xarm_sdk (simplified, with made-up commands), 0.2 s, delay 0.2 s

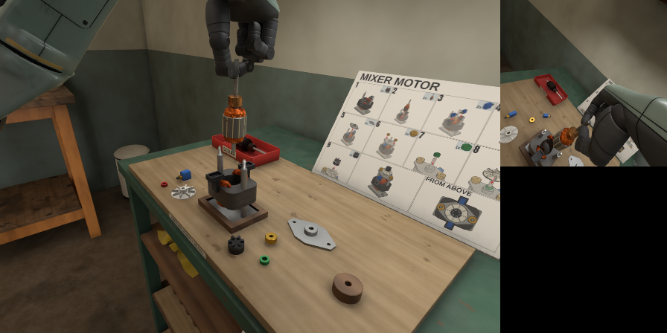R 646 107 283, 4 4 -100, 76 65 5, 0, tips 22 44 128, 25 64 131, 8 54 76, -14 51 67. Camera 524 -346 350, 27 86 -43, 96 -29 2
arm.set_servo_cartesian([645.9, 106.7, 282.8, 176.9, 0.0, 130.2])
arm.set_gripper_position(0)
arm.move_thumb(22.1, 43.5, 128.5)
arm.move_index(24.9, 64.4, 130.9)
arm.move_middle(8.3, 53.8, 76.0)
arm.move_ring(-13.6, 51.0, 67.3)

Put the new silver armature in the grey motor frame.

arm.set_servo_cartesian([639.6, 119.0, 239.9, 176.5, -0.4, 131.2])
arm.move_thumb(23.3, 55.3, 122.8)
arm.move_index(27.0, 53.8, 124.8)
arm.move_middle(8.3, 53.8, 75.9)
arm.move_ring(-13.6, 51.0, 67.2)
